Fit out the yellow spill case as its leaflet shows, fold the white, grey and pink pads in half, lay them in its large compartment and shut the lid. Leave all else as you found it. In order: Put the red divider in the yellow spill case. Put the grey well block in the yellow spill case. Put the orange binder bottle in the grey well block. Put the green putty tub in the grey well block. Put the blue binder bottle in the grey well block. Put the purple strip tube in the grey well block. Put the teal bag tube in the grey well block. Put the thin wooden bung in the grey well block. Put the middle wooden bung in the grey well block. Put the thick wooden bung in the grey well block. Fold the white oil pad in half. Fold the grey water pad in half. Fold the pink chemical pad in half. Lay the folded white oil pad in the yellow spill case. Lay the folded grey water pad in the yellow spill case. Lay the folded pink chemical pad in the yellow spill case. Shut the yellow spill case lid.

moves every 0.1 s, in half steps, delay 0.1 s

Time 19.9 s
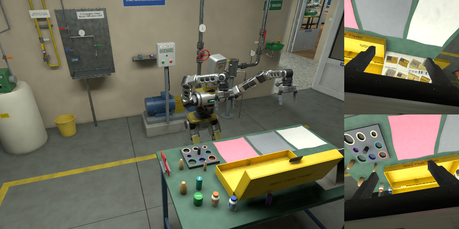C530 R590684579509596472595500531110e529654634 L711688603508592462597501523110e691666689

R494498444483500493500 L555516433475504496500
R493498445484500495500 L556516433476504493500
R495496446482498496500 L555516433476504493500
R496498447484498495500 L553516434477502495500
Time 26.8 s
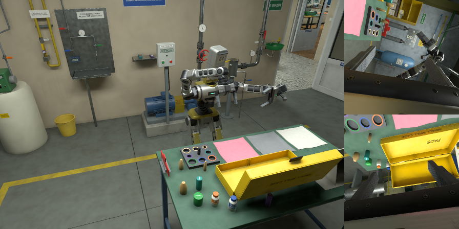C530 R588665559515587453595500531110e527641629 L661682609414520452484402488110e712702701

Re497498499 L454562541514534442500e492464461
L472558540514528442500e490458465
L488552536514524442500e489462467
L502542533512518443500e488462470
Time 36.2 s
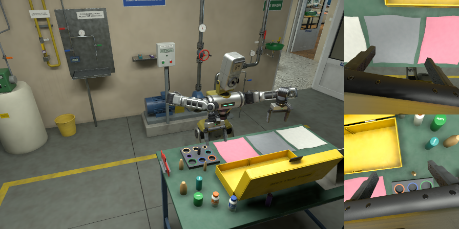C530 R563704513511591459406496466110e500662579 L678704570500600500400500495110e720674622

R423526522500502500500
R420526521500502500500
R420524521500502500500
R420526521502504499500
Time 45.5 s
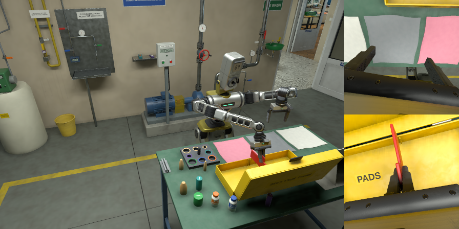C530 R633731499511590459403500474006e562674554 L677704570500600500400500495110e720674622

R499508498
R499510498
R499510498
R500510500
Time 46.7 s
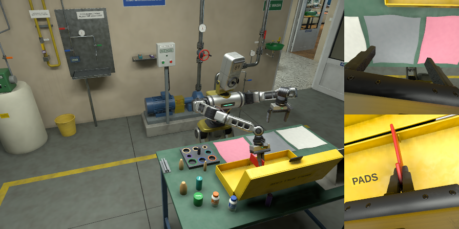C530 R632738499511590459403500474006e563676554 L678704570500600500400500495110e720675622

R500510500e500502500
R498512501
R500510500
R500512500
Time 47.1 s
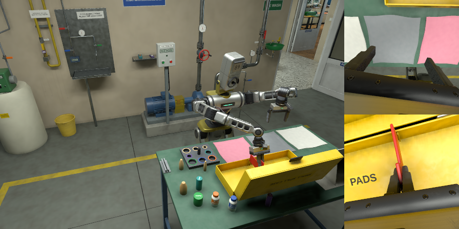C530 R632740499511590459403500474006e563677553 L677704570500600500400500495110e720675622

R500512500
R501512502
R500510500
R500510500
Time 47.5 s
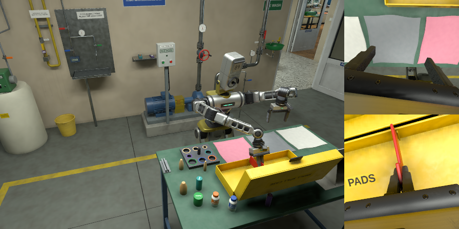C530 R632743499511591459403500474006e563678553 L677704570500600500400500495110e720675622

R500510500
R500512500
R500512500
R500512500
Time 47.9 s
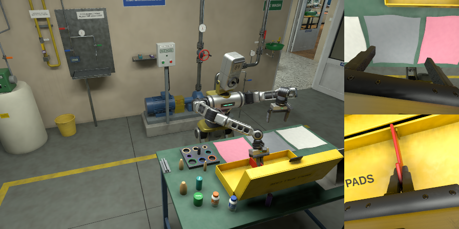C530 R632745499511590459403500474006e563679553 L678704570500600500400500495110e720675622

R500510500
R500510500
R500510500
R500512500
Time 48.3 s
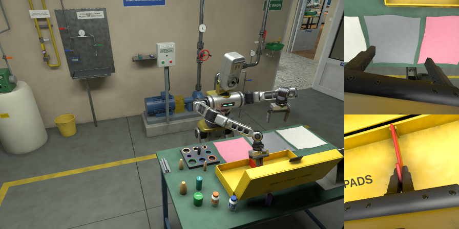C530 R632748499511591459403500474006e564680553 L678704570500600500400500495110e720675622

R500512500
R500510500
R500510500
R500510500
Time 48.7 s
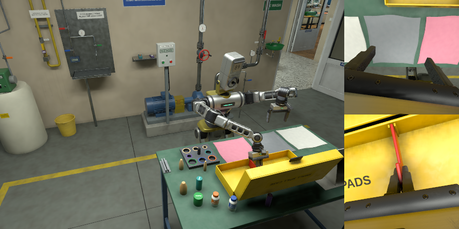C530 R632750499511590459403500474006e564682552 L678704570500600500400500495110e720675622

R500510500
R500510500
R500500500
hold
hold
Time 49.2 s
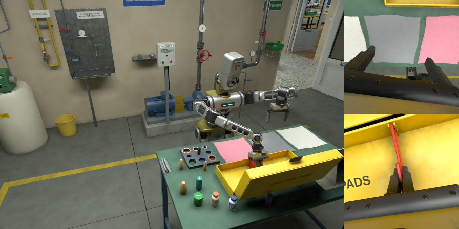C530 R632750499511590459403500474006e564682552 L677704570500600500400500495110e720675622

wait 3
R499502503
R499504503
R500508500
hold
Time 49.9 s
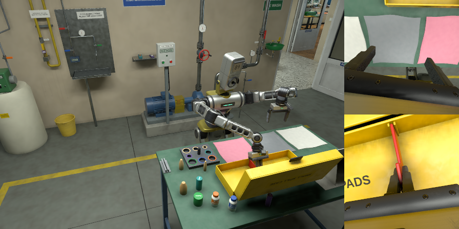C530 R632750499511590459403500474006e564682552 L677704570500600500400500495110e720674622

R500510500
hold
hold
R500506500500498500534
R500502500
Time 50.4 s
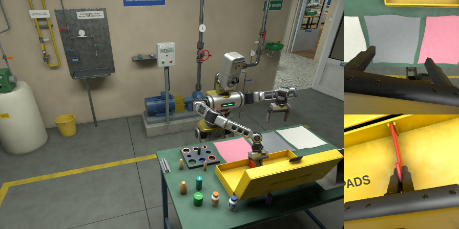C530 R632750499511590459403500474006e564682552 L677704570500600500400500495110e720675622

R500500500500500500500
hold
hold
hold
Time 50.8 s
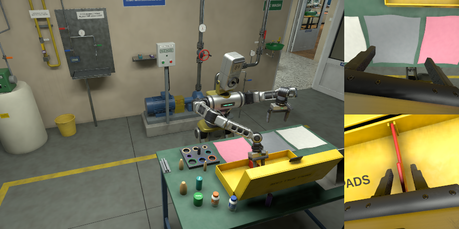C530 R632751499511591459404500474040e564682552 L678704570500600500400500495110e720675622

hold
R500480500
R499458503
R496436505
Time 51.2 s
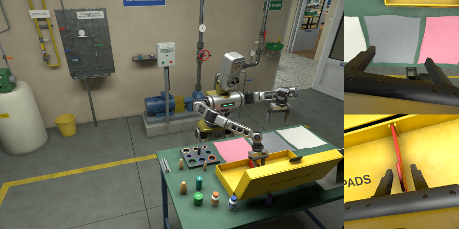C530 R632748499511591459404500474040e563681552 L678704570500600500400500495110e720675622

R490428510
R475432516
R458444523
R442458532
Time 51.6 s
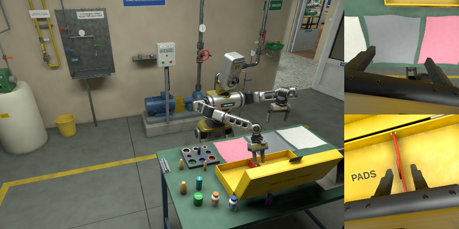C530 R628734502511590459404500474040e559674554 L678704570500600500400500495110e720675622

R433470537503500501500
R427484542505500502500
R427496545508500502503
R425502546508500502500
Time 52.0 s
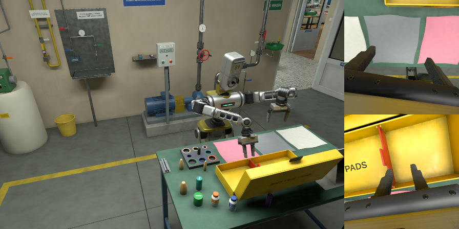C530 R614728510511591461404500473041e543667556 L678704570500600500400500495110e720675622

R425502546508500502500e427488522
R426502548508502502500
R426502548508502502500
R426502548508500502500
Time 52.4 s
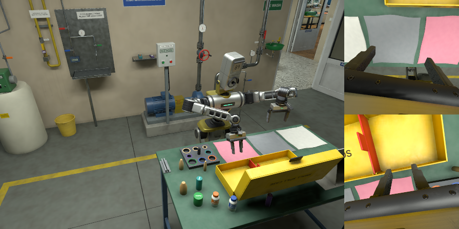C530 R598728520510593465403500474043e527665560 L678704570500600500400500495110e720674622

R425502546508500502504
R426502548509500504500
R426502548509500504500
R426502548508500502500
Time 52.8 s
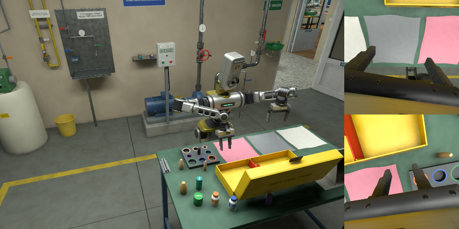C530 R582728530508595470404500474047e511667566 L677704570500600500400500495110e720674622

R426502548508502502500
R426500548508500502500e438522553
R425502546508500502503
R427506547508500502500
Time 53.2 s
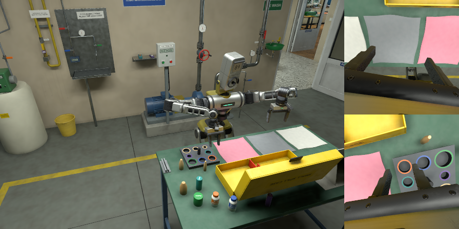C530 R566728540507597475403500474048e496672576 L678704570500600500400500495110e720675622

R429514546508500502500
R435526543
R441536537
R454536528
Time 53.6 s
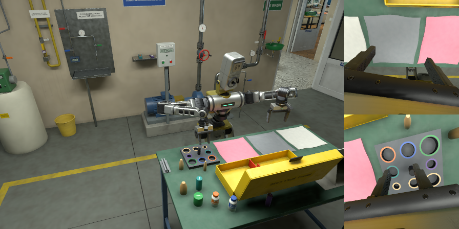C530 R551732549506598479403501474050e484683589 L677704570500600500400500495110e720675622

R469530519
R485516510
hold
hold
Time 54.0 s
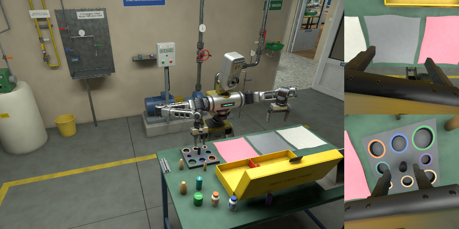C530 R546737552506598479403500474050e479693597 L677704570500600500400500495110e720675622

hold
hold
R500512500
R500528500501500502495
R498544501
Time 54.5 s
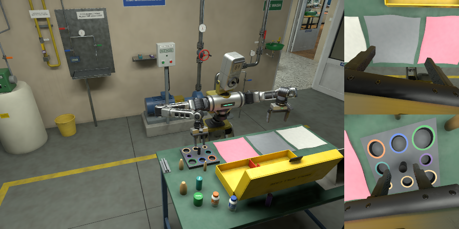C530 R546739552506598479403500474050e479693597 L678704570500600500400500495110e720674622

R500552500500500500493
R500556500
R500554500
R501542502
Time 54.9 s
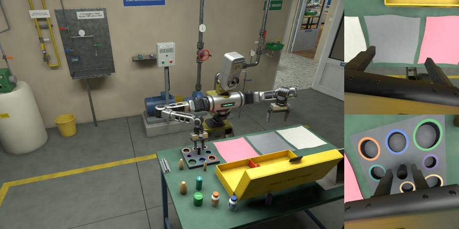C530 R546750552505598480403500474041e479694597 L677704570500600500400500495110e720674622

R499530503
R498516501
hold
hold
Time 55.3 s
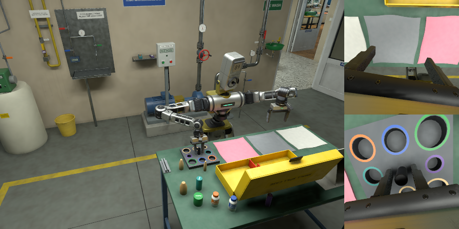C530 R546756552505598480403500474041e479695597 L677704570500600500400500495110e720674622

R500498500500500500460
hold
hold
hold
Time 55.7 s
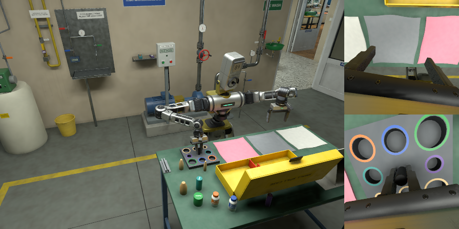C530 R545756552505598480403500474022e479695597 L677704570500600500400500495110e720674622

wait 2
R502482499
R502462499
R500440500
R500424500
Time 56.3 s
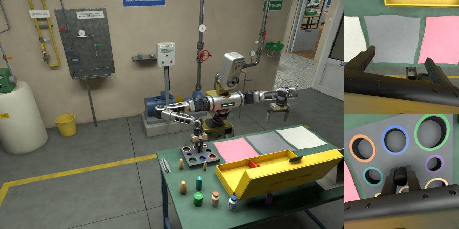C530 R546751552505598480403500474022e479695597 L677704570500600500400500495110e720675622

R504420495
R512426489
R522436479
R533448468
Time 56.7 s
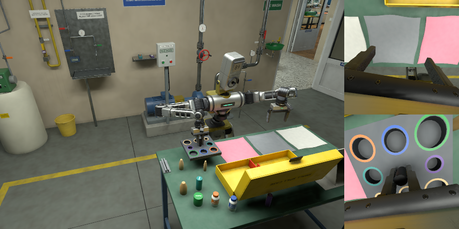C530 R547735551505598480403500474022e480691595 L677704570500600500400500495110e720674622

R542466456
R549480448
R552492444
R553496443
